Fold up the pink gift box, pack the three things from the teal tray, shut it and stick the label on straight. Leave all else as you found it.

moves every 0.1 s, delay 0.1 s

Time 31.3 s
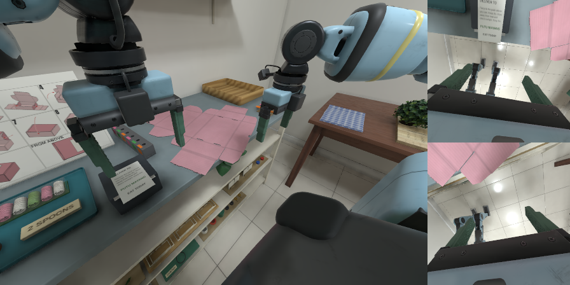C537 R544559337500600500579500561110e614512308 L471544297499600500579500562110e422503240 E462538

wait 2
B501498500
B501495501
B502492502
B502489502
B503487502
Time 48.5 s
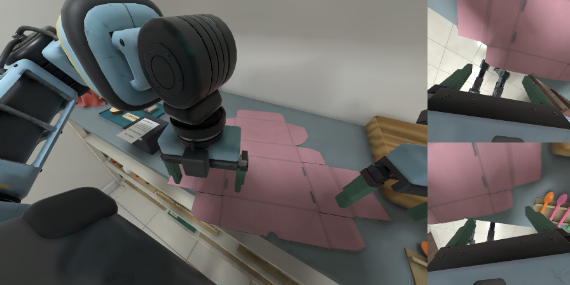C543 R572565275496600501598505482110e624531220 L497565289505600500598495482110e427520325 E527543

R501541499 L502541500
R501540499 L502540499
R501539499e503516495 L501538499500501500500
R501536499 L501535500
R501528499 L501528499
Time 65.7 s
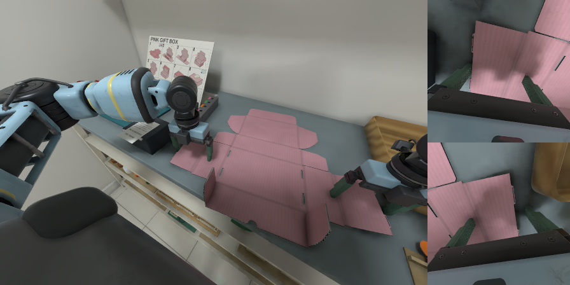C543 R594592291498600502593503463110e625544220 L483593335502600499593497464110e405540323 E527543

R491501504
R495500503 L504500501499501499500
R497497502 L503497501
R498493501501500501500 L502493500
R499489501 L502489499
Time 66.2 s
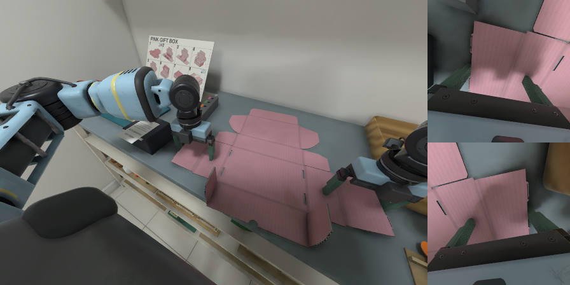C543 R590592292496600501593504463110e624544222 L485592335503600498593497463110e407540324 E527543

R498486501 L502487499
R496485502 L504485499
R495485502 L506484498
R493485503 L507484497
R491485504 L508485497
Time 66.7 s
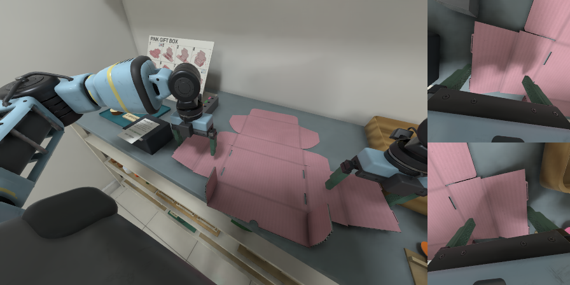C543 R589584293496600502593504463110e623541223 L486585334504600498593496463110e408538324 E527543

R489485504e495491509 L511486496
R491488504e496489506 L510489497e508492503
R503499499e501497498 L498499501e497496497
R515510494 L485510506
R519519492 L481518507
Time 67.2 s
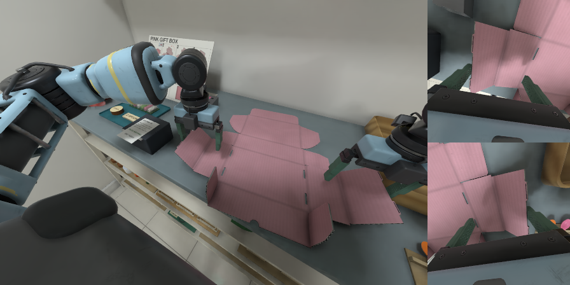C543 R586578294496600502593504463110e622537225 L489579333503600498593496462110e411534325 E527543

R515521494 L485521506
R509525496 L491525503
R503524498 L497524501
R496515501 L504515499
R492504503 L508504497
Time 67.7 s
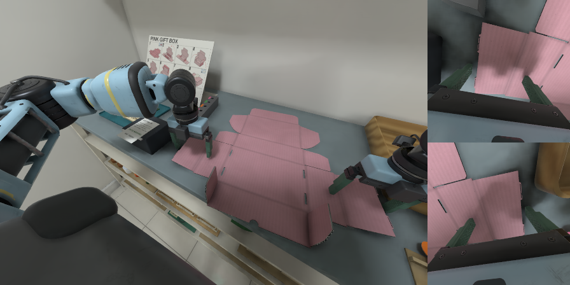C543 R592590291496600502593504463110e625543220 L483591336504600498593496462110e405540323 E527543

R493493504 L507493497
R494484503 L506484498
R492475503 L508475497e507487502
R488469505500500500490 L511469495500500500490e511484503
R485466506e492482514 L515466494e515483504
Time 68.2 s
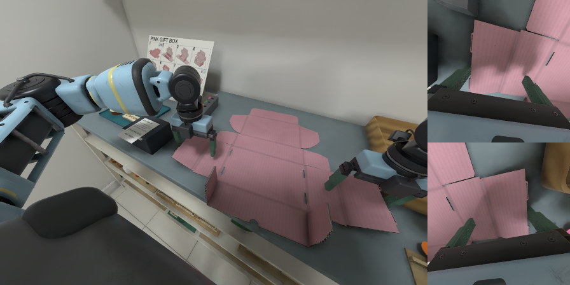C543 R589585293496600502593504463110e623541223 L486586334503600498593496463110e408537324 E527543

R481465507500500501476e491481514 L519466493500500499484
R476465510e487481519 L524465491
R471467512500500500484 L529466489500500500484
R469472513500500500500 L532471488
R470478512 L530479488
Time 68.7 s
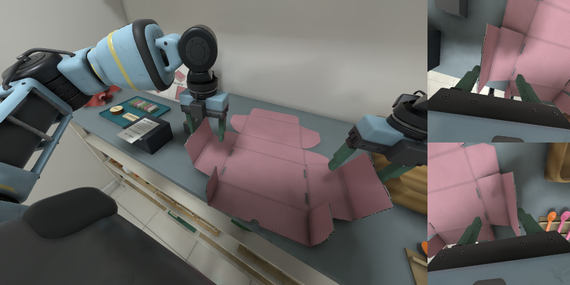C543 R579568297496600502593504462079e617531232 L496568331504600499593496463078e420528326 E527543

R481488507 L518488492
R493496502 L506496497
hold
hold
R517505494500500500515e510500487 L483505507500500499515
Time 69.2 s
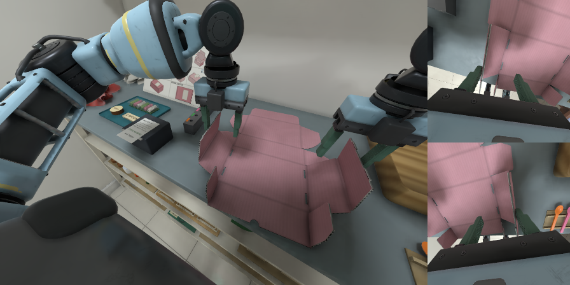C543 R569560301497600502593504462071e612528238 L505561327503600499593496463070e429524326 E527543

R534511487500500500530 L466511514500500499530
R540521484 L460521516
R538527487500500500517 L465527516500500500524
R525515507500500500500 L488515522
R508498531 L515498528e518495504
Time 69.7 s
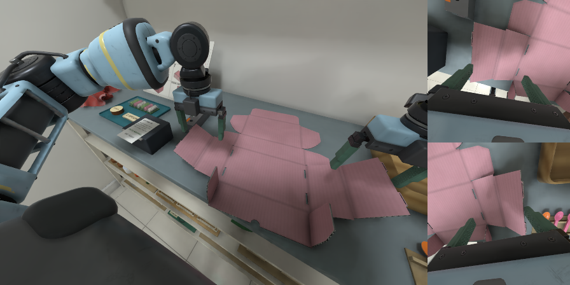C543 R583567295496600502593504462108e620533227 L492567332504600499593495463107e413531325 E527543

R498496549 L535496534
R494503556 L543503537500500501500
R493510551 L540510533
R493516540 L532516525
R495526525e482509519 L521526514
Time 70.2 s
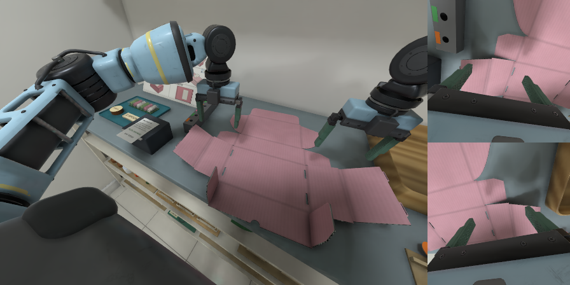C543 R585570318496600502593505462110e607533245 L506570350503600498593496463110e432530328 E527543

R496535512e494513507 L511535506e509515502
R498539504 L505539501500500499500e501516502
R498537501 L502537500e497514501
R499530500 L500530500e498514501
R499519500 L500520499e500510501
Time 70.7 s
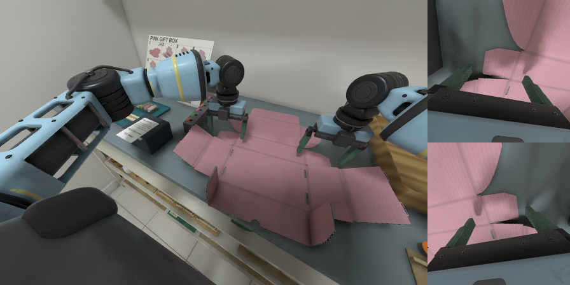C543 R584588325496600502593504462110e603540250 L512588354504600498593496462110e438538329 E527543

R499511500 L500511499
hold
R500507500
hold
L501506499
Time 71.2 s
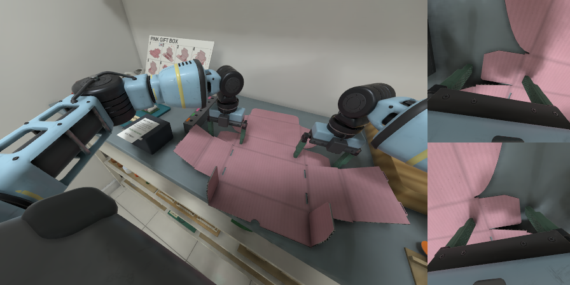C543 R584591326497600502593503462110e603542250 L512592355503600500593497462110e438539329 E527543

R498506502 L506505499
R496504504 L512504498
R494503506 L517502497499501498500
R493502507 L518501498
R494501505 L512501499
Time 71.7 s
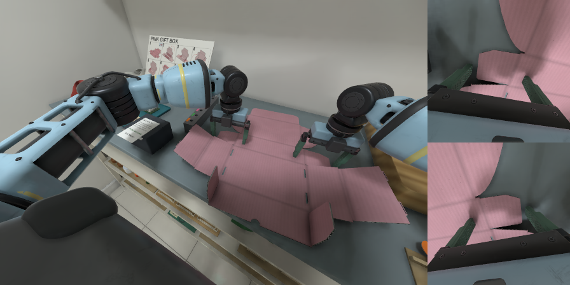C543 R583591326497600502592503462110e602542251 L516592354502600499593497462110e442540329 E527543

R496500503 L506499499
R497496502 L503495499
R497491502501500501500 L504491499
R495486502 L505486498
R493484502 L506484497
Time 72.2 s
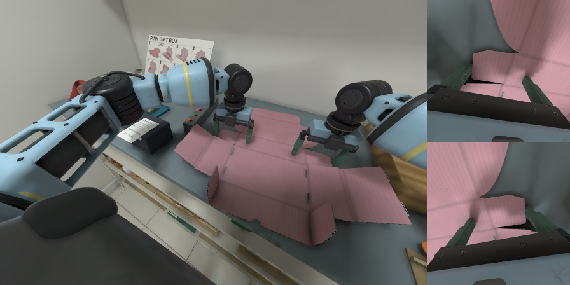C543 R582590327497600502592503462110e601541251 L518590354503600499592497462110e443539329 E527543

R491484503 L507484496
R492487503 L507487497
R498499501 L501499499
R506512497 L493512502
R509519496 L491518504e489505501
